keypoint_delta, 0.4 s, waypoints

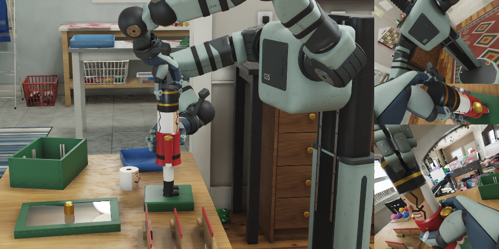R -45 373 1291, 5 25 -97, -100 -1 -6, 50, tips 13 8 105, 18 71 105, 4 72 106, -10 72 102. L -46 259 1292, 1 100 0, -58 0 -82, 45, tips 13 -11 104, 20 -69 105, 5 -68 105, -8 -34 52. Base. Camera 530, 0 25 97, 100 0 0

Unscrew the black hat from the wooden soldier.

R501500500485499498514499500t501533492i499482497m500489498r500495500 L502500500552500505448500495t501480497i499509499m500510498r500500498 B500500500
